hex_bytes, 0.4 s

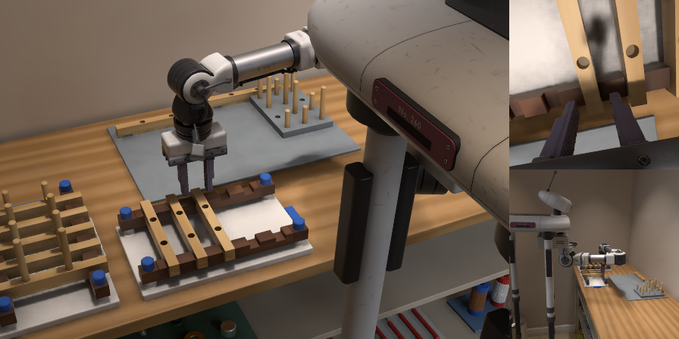R -110 780 1076, 0 100 0, -93 0 -38, 36. Base. Camera 855, 0 57 82, 100 0 0

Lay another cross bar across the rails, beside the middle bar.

52F7917608037FDAC8AC2800800800
